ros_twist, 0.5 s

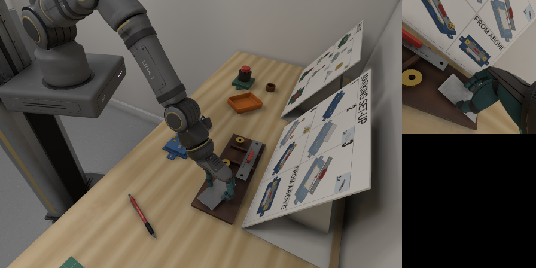R 549 -287 29, 3 -1 -100, 81 -59 2, 34, tips 12 13 104, 18 60 105, 4 61 105. Camera 512 -654 539, -3 74 -67, 100 8 4

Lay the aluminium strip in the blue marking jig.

twist: {linear: {x: 0.001, y: 0.000, z: 0.053}, angular: {x: 0.00, y: 0.00, z: 0.00}}
gripper: {position: 0.019}
thumb: {thumb_x: 0.000, thumb_y: 0.000, thumb_z: 0.000}
index: {index_x: 0.000, index_y: 0.000, index_z: 0.000}
middle: {middle_x: 0.000, middle_y: 0.000, middle_z: 0.000}
